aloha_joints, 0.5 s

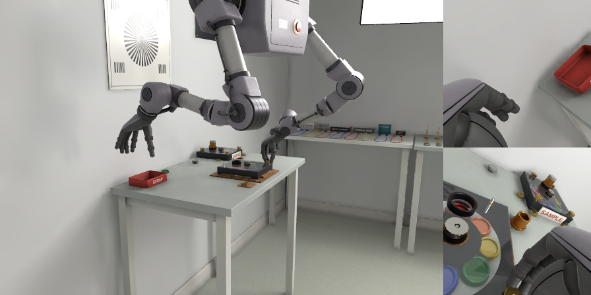R joints -46 17 107 -14 -29 44, 202 -376 59, 0 1 -100, 95 -30 -1, 15, tips 14 31 124, 22 62 125, 5 61 125, -12 43 55, -28 40 51. L joints -30 3 133 2 -66 3, 310 280 190, 0 0 -100, -100 0 0, 96, tips 15 12 123, 26 -105 124, 5 -107 125, -16 -106 122, -40 -102 103. Torso joints 653. Base. Camera -664 1054 434, 61 -77 -19, -78 -63 0
[-0.520, 0.061, 2.323, 0.026, -1.156, 0.045, 1.00, 0.015, 0.012, 0.123, 0.026, -0.105, 0.124, 0.005, -0.107, 0.125, -0.016, -0.106, 0.122, -0.040, -0.102, 0.103, -0.802, 0.305, 1.872, -0.248, -0.511, 0.776, 0.16, 0.014, 0.031, 0.124, 0.022, 0.062, 0.125, 0.005, 0.061, 0.125, -0.012, 0.043, 0.055, -0.028, 0.040, 0.051, 0.653, 0.000, 0.000, 0.000]

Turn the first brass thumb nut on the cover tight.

[-0.519, 0.058, 2.322, 0.026, -1.157, 0.043, 1.00, 0.015, 0.012, 0.123, 0.026, -0.105, 0.124, 0.005, -0.107, 0.125, -0.016, -0.106, 0.122, -0.040, -0.102, 0.103, -0.567, 0.019, 1.793, -0.676, -1.211, 1.677, 0.00, 0.020, 0.060, 0.113, 0.021, 0.047, 0.119, 0.005, 0.048, 0.119, -0.012, 0.042, 0.056, -0.028, 0.041, 0.051, 0.653, 0.000, 0.000, 0.000]
